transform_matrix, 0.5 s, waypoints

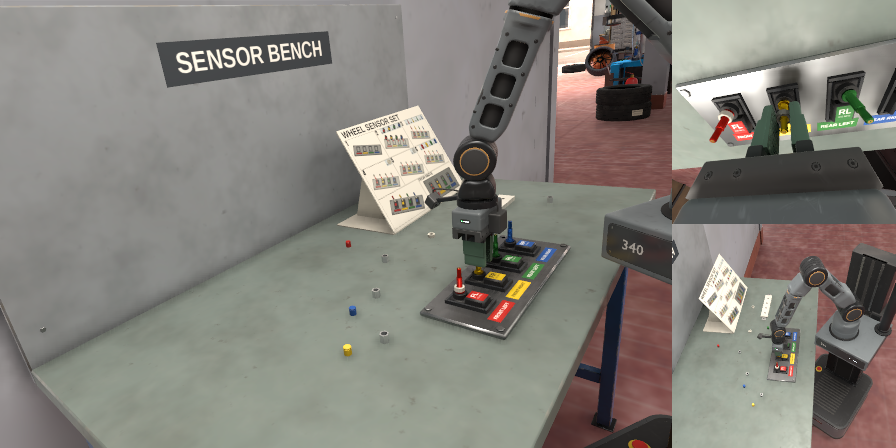R 333 -229 62, 0 0 -100, -87 -49 0, 16. Base. Camera 794 404 435, -28 -90 -34, -93 34 -13
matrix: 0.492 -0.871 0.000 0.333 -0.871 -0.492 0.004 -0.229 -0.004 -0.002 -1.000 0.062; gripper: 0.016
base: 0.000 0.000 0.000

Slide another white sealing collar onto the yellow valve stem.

matrix: 0.499 -0.867 -0.004 0.333 -0.867 -0.499 -0.004 -0.229 0.001 0.005 -1.000 0.049; gripper: 0.000
